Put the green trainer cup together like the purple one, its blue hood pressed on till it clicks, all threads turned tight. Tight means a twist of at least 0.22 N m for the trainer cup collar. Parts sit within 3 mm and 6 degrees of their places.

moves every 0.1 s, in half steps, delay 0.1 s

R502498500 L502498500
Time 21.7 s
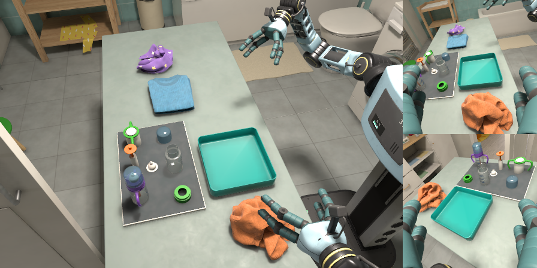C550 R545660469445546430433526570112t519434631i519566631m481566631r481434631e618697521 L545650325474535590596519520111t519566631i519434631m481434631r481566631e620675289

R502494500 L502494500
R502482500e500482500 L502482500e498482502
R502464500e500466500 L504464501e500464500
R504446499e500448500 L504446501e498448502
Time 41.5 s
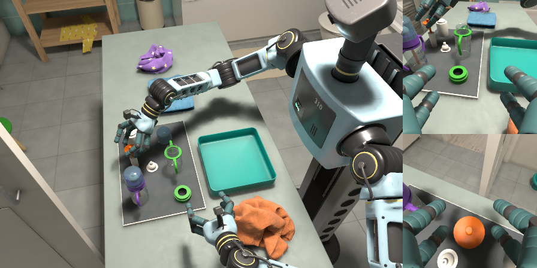C550 R434703405442567454438500578055t519464631i519536631m481535631r481465631e520690480 L499698348467537587593500536080t519548631i519452631m481452631r481548631e592676284

hold
Rt500511500i500489500m500489500r500511500
Rt500512500i500488500m500488500r500512500
Rt500502500i500497500m500497500r500503500
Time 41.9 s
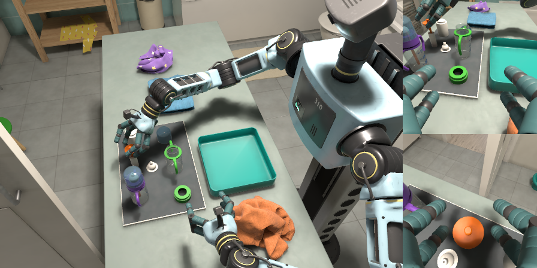C550 R434703405442567454438500578045t519470631i519531631m481531631r481469631e520690480 L499698348467537587593500536080t519548631i519452631m481452631r481548631e592676284

Rt500506498i500489498m500489498r500511498
Rt500511497i500482495m500481495r500519495
Rt500517495i500476491m500475491r500525491
Rt500511496i500483493r500524491
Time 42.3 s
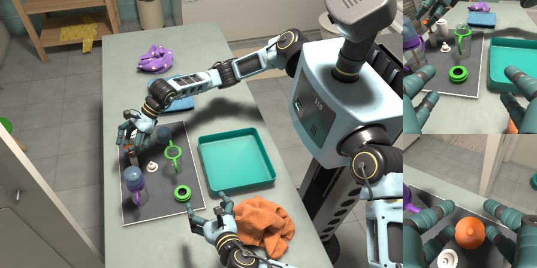C550 R434703405442567454438500578019t519481629i519516628m481526631r481474631e520690480 L499698348467537587593500536080t519548631i519452631m481452631r481548631e592676284

Rt500493503i500511504m500498500r500502500
R502490500m500498501
R502470500r500502501
R502446500
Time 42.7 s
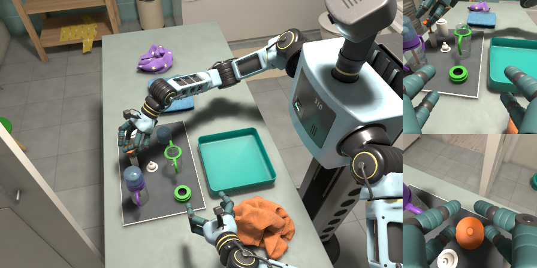C550 R434702405442567454438500578024t519478631i519519630m481526631r481474631e519689480 L499698348467537587593500536080t519548631i519452631m481452631r481548631e592676284

R502430502m500496500r500504500
R503422503r500505499
R506420501m500495499r500506499e478474487
R520422500500498500500m500494499
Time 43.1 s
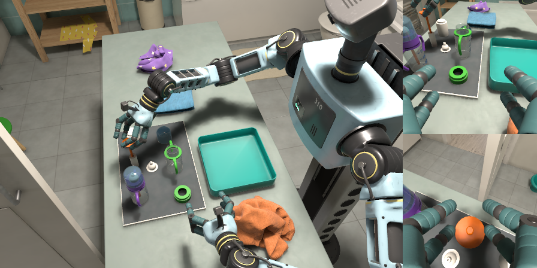C550 R434691405442567454438500578030t519477631i519523631m481526632r481474632e516685479 L499698348467537587593500536080t519548631i519452631m481452631r481548631e592676284

R545424501500492500500r500507499
R573428502500484500500m500493498r500507498
R596432502500478500500
R600440501500476500500m500492498r500508498
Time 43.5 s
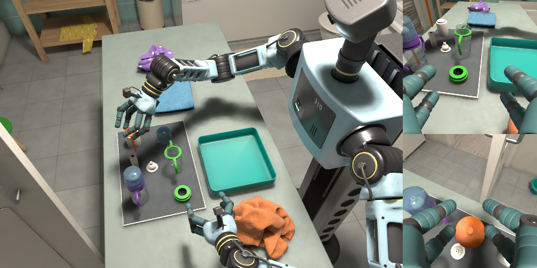C550 R442678405444567451434500575030t519477631i519523631m481526632r481474632e515682482 L499698348467537587593500536080t519548631i519452631m481452631r481548631e592676284

R585454502500480500500m500492498r500508498e504498517
R561468501500486500500m500491498
Rr500509498
R514494501500496498500r500509497
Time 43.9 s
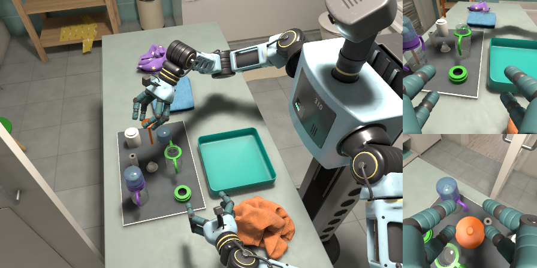C550 R456670405449566445426499568030t519477631i519523631m481526632r481474632e516682485 L499698348467537587593500536080t519548631i519452631m481452631r481548631e592676284

Rm500490497r500510497
hold
hold
R523502497m500489497r500510497
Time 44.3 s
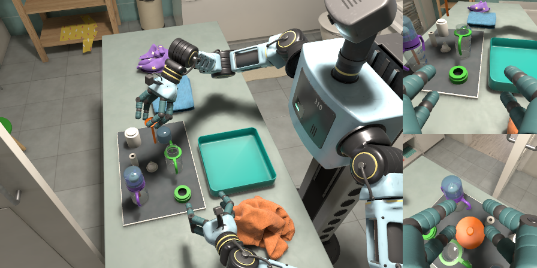C550 R456670405450567445426500567030t519477631i519523631m481525631r481475631e516682485 L499698348467537587593500536080t519548631i519452631m481452631r481548631e592676284

R547508492r500511497
R572520487502500500500
R581534485m500489497
R562562489502500500500m500488497e535536516
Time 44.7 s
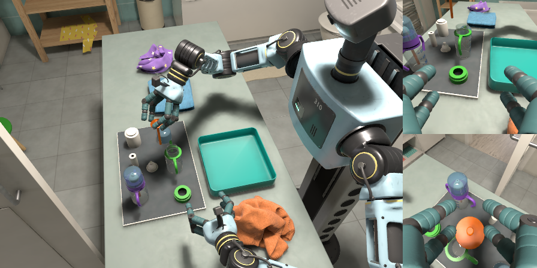C550 R464672403450567445426499567030t519477631i519523631m481525631r481475631e518685487 L499698348467537587593500536080t519548631i519452631m481452631r481548631e592676284

R534586493r500512497e545542520
R513600499e548542523
R504598501e546536524
R503580503m500487497r500513497e537526518
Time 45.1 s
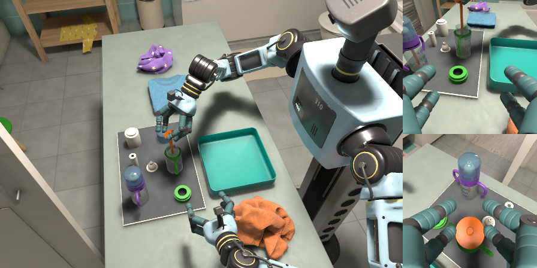C550 R470686402450567446426499567030t519477631i519523631m481525631r481475631e526691490 L499698348467537587593500536080t519548631i519452631m481452631r481548631e592676284

R503558503e526518514
R503540503e517512508
R502528502
R502516502m500486496r500514497
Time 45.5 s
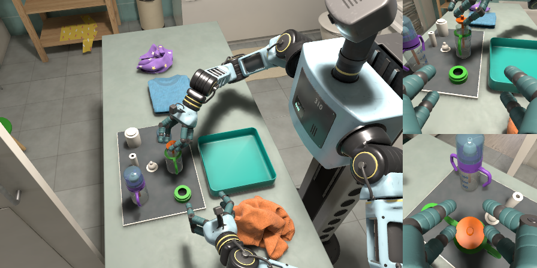C550 R470697402450567446426499567030t519477631i519523631m481525631r481475631e530694492 L499698348467537587593500536080t519548631i519452631m481452631r481548631e592676284

hold
hold
Rr500514496
Rm500485496
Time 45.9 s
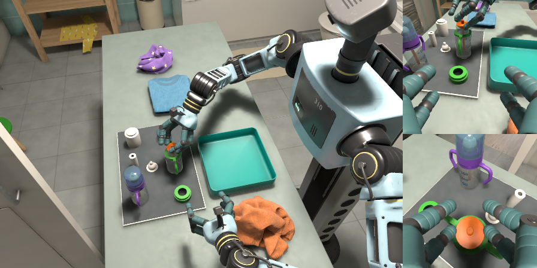C550 R470698402450567446426499567030t519477631i519523631m481525631r481475632e531694493 L499698348467537587593500536080t519548631i519452631m481452631r481548631e592676284

R502500500t500494500i500506500m500491497r500509497
Rt500488500i500513500m500499498r500500498
R502502500t500489500m500501498r500498498
Rm500503499r500497499
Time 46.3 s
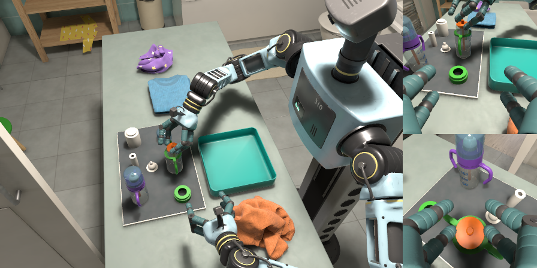C550 R470698402450567446426499567041t519471631i519528631m481525631r481475631e530694493 L499698348467537587593500536080t519548631i519452631m481452631r481548631e592676284

Rm500504500r500496499
Rm500505500r500495500
Rm500507501r500493501
Rm500506501
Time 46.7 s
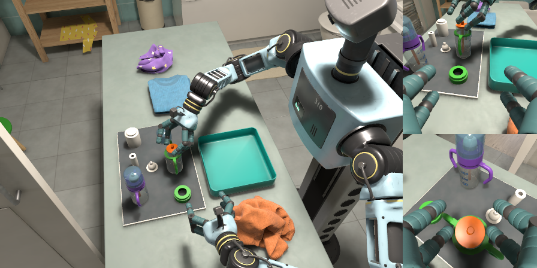C550 R470699402450567446426499567055t519464631i519535631m481529630r481470630e531695493 L499698348467537587593500536080t519548631i519452631m481452631r481548631e592676284

Rr500496501
R502496502
R505478505
R504462509m500501500
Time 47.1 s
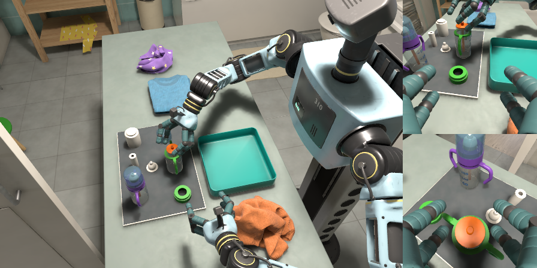C550 R470698402450567446426499567055t519464631i519535631m481535631r481465631e530694493 L499698348467537587593500536080t519548631i519452631m481452631r481548631e592676284

R490460510504512493500
R471472510505524485500
R448488505507540475500
R434502504509550469500
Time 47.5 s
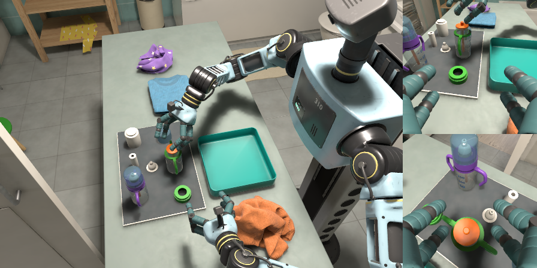C550 R468693403449571451432501573055t519464631i519535631m481535631r481465631e525692488 L499698348467537587593500536080t519548631i519452631m481452631r481548631e592676284

R428512503510556465500
R430518503512556466500
R438528503512558466500e451454434
R446538503512558466500e453444445
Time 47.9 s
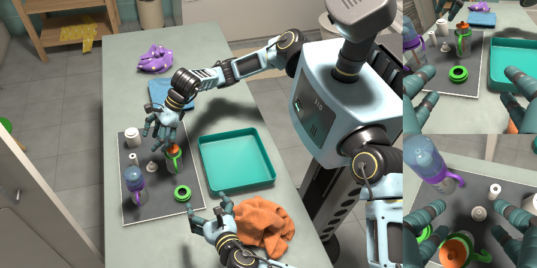C550 R457695404452582469455508589055t519464631i519535631m481535631r481465631e518688478 L499698348467537587593500536080t519548631i519452631m481452631r481548631e592676284

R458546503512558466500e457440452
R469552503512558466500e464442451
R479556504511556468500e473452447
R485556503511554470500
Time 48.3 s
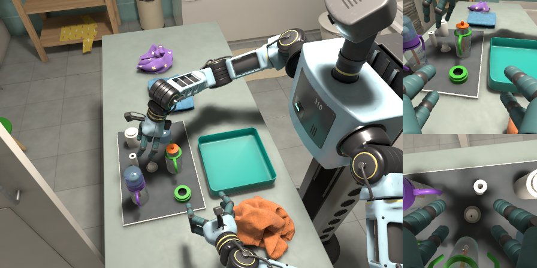C550 R448704404466594492494506600055t519464631i519535631m481535631r481465631e509677466 L499698348467537587593500536080t519548631i519452631m481452631r481548631e593676284

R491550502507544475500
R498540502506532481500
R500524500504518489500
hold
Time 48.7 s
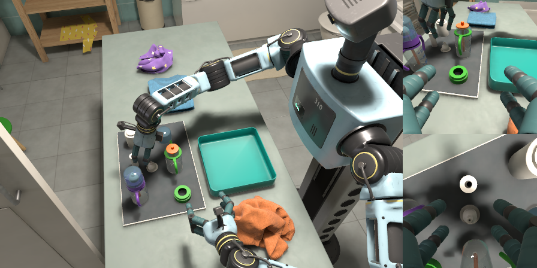C550 R447712405480598503519500598055t519464631i519535631m481535631r481465631e508674458 L499698348467537587593500536080t519548631i519452631m481452631r481548631e593676284

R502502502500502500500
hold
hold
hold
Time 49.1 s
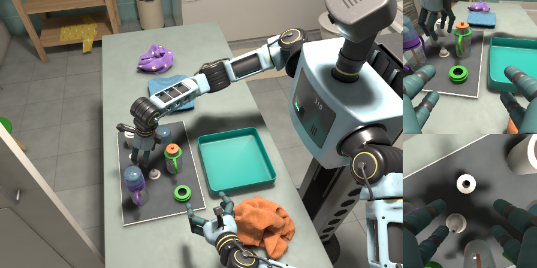C550 R447713405481598504521500598055t519464631i519535631m481535631r481465631e508674458 L499698348467537587593500536080t519548631i519452631m481452631r481548631e593676284

R502486502500494500500t500505500i500495500m500495500r500505500
R502474500500486500500
R503460497500474500500t500505500i500495500m500495500r500505500
R506454493500466500500t500502500
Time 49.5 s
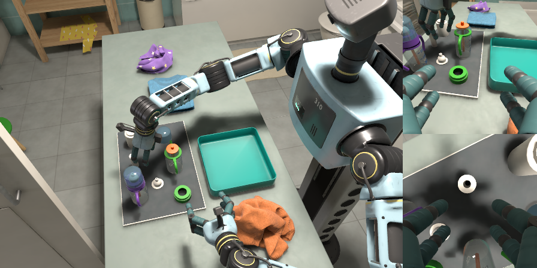C550 R446711404481598503516500599047t519468631i519532631m481532631r481468631e507673458 L499698348467537587593500536080t519548631i519452631m481452631r481548631e593676284

R511452480500460500500t500507498i500489498m500489498r500511498
R513458466500456500500t500504499i500495499m500495499r500505499
R516486456498454500500t500509498i500487497m500487497r500513497
R516516454498454500500t500498501i500504501m500504501r500496501
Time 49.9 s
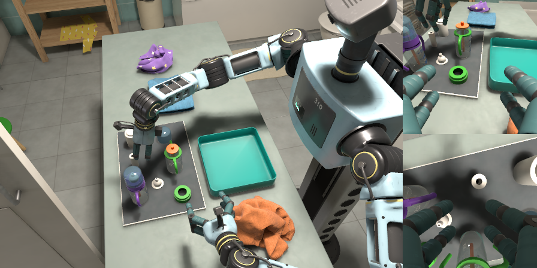C550 R448704401481598500496499600035t519474630i519525630m481525630r481475630e506670458 L499698348467537587593500536080t519548631i519452631m481452631r481548631e593676284

R514540462498456500500t500496501
R512548472500460500500
R510542484500468500500
R508534490500476500500
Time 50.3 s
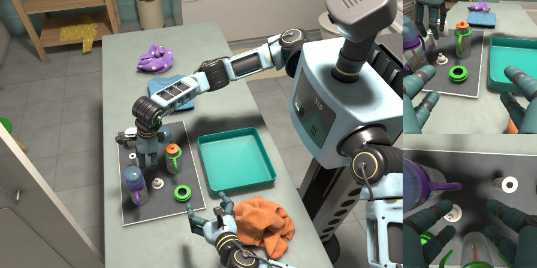C550 R450710393482598494467500595040t519472631i519528631m481528631r481472631e507671455 L499698348467537587593500536080t519548631i519452631m481452631r481548631e592676284

R505520495498486500500
hold
hold
hold
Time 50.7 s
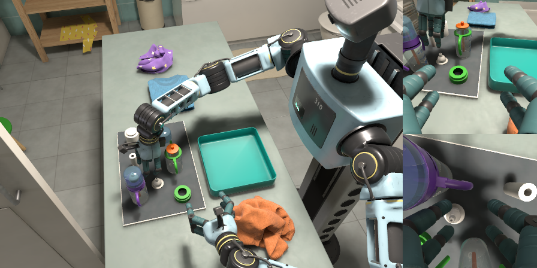C550 R451713392483598492460500591041t519472631i519529631m481528631r481471631e507672455 L499698348467537587593500536080t519548631i519452631m481452631r481548631e593676284

hold
hold
hold
R501500504
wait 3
R507488504497496505500
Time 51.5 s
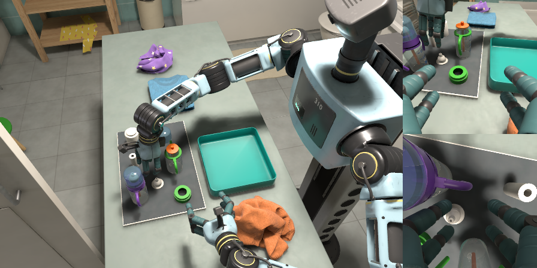C550 R450713392483598492460500591041t519472631i519529631m481528631r481471631e508672456 L499698348467537587593500536080t519548631i519452631m481452631r481548631e593676284

R513476505494492511500
R519462506488488520500e504520546
R525452506482486525500e508524557
R529444506480484528500e511522564
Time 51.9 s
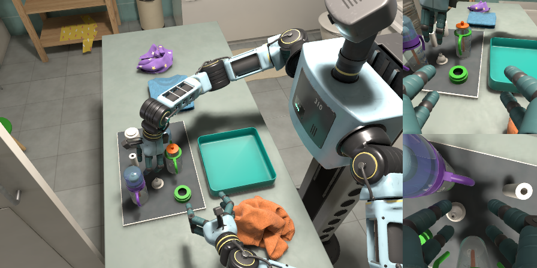C550 R452709392476596487455501589041t519472631i519529631m481529631r481471631e508674460 L499698348467537587593500536080t519548631i519452631m481452631r481548631e593676284

R533438507479482530500e513518564
R533438507479480532500
R533438507479480532500
R531438507479480532500
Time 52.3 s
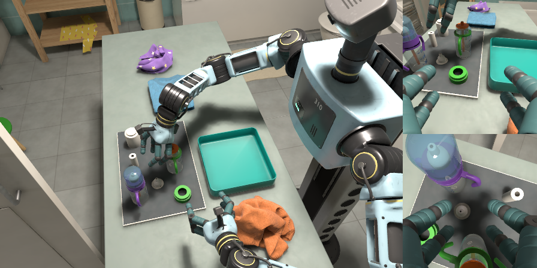C550 R457699393460587472446503584041t519472631i519529631m481529631r481471631e510678472 L499698348467537587593500536080t519548631i519452631m481452631r481548631e592676284

R531438507479482530500
R529440508479482530500
R529444506480482528500
R523454505485484523500
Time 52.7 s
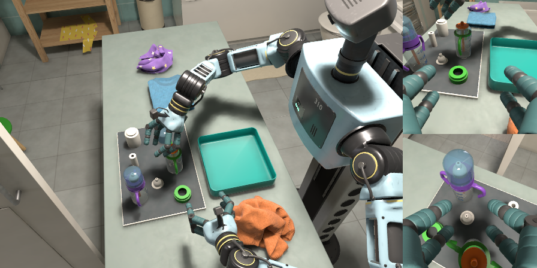C550 R462688394449574457436501577041t519472631i519529631m481529631r481471631e513679482 L499698348467537587593500536080t519548631i519452631m481452631r481548631e592676284

R520466504488488518500
R512480503
hold
hold
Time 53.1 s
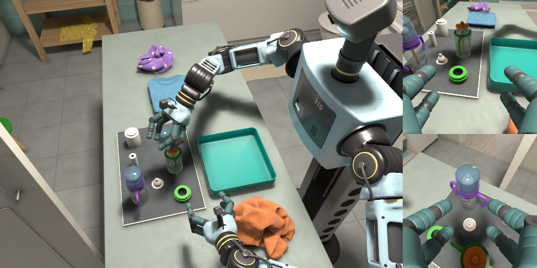C550 R465682394445566449431500573041t519472631i519529631m481529631r481471631e516679488 L499698348467537587593500536080t519548631i519452631m481452631r481548631e592676284

hold
R502498502
hold
L494500509500502500500t500497500i500505500m500505500r500495500
L481498520500504500500t500486500i500521499m500521499r500479499
L463498537500508498500t500494500i500509500m500509500r500491500
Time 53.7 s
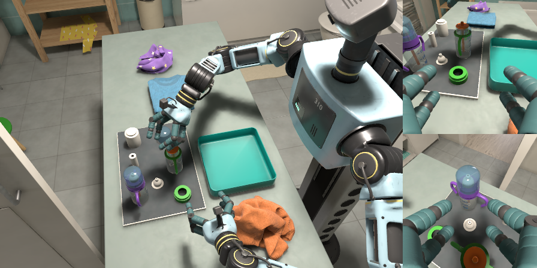C550 R465682394445566448431500573041t519472631i519529631m481529631r481471631e516679488 L499698349467537587594500535075t519546631i519455631m481455631r481545631e592677284

L443496555500512500500t500502500i500496500m500496500r500504500
L430496567500516500500i500490500m500490500r500510500
L423494571500516500500
L431496565498514500500
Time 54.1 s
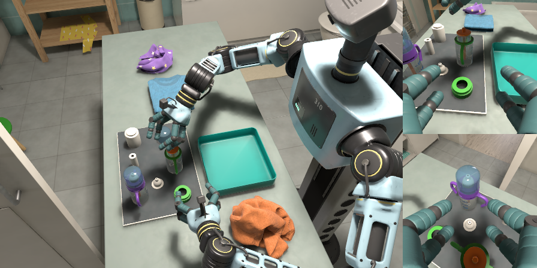C550 R465682394445566449431500573041t519472631i519529631m481529631r481471631e516679488 L487698359476537590596500526073t519545631i519456631m481456631r481544631e575684292

L447496554498510500500
L466496536498506500500
L484496519
hold
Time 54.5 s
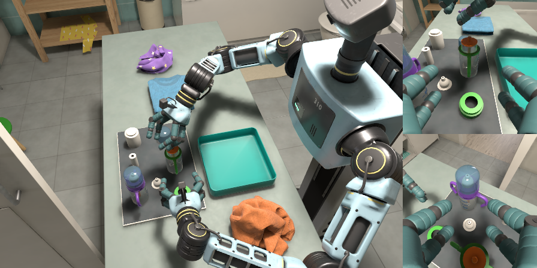C550 R465682394445566448431500573041t519472631i519529631m481529631r481471631e516679488 L480697366481538591598499521074t519545631i519455631m481455631r481545631e565685298

L502500502500500502500
hold
hold
L502498500
L499500512502500500500t500497500i500505500m500505500r500495500
